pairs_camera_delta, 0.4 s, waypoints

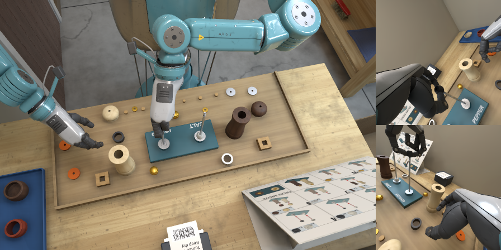R -253 26 759, 33 19 93, 51 79 -34, 32, tips 15 14 125, 16 78 125, 6 44 74. L -61 -5 684, -3 42 91, 7 -90 42, 7, tips 18 -31 106, 18 -62 108, 6 -44 63. Base. Camera 819, 4 -41 -91

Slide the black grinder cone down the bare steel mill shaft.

R: position x=+0 y=+0 z=+0 grip=-4 thumb thumb_x=+0 thumb_y=+3 thumb_z=+0 index index_x=+0 index_y=-1 index_z=+0 middle middle_x=+0 middle_y=+0 middle_z=+0 | L: position x=+0 y=+1 z=+2 rotation rx=+0.0 ry=+0.0 rz=+0.0 grip=-7 thumb thumb_x=+0 thumb_y=-2 thumb_z=-2 index index_x=+1 index_y=+5 index_z=-2 middle middle_x=+0 middle_y=+0 middle_z=+0 | base forward=+0 left=+0 turn_left=+0.0
